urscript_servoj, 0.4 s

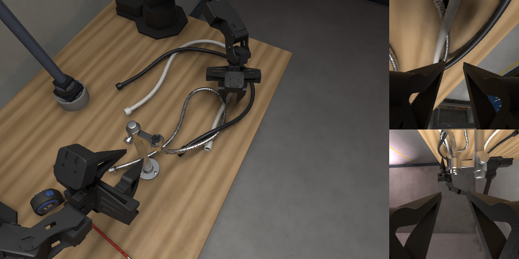R joints 17 0 99 69 68 -93, 410 -177 305, 4 92 -38, -100 4 -3, 38. L joints 31 23 86 12 53 -44, 486 175 87, 17 -29 -94, 93 36 6, 27. Camera 602 -308 781, -21 44 -87, 89 46 1
servoj([0.2978, 0.0013, 1.7240, 1.2129, 1.1940, -1.6192]) # right
rq_move(109) # right
servoj([0.5434, 0.4060, 1.5092, 0.2020, 0.9267, -0.7618]) # left
rq_move(150) # left

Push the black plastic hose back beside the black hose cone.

rq_move(110) # right
servoj([0.7271, 0.3148, 1.6663, 0.0323, 0.6957, -0.2279]) # left
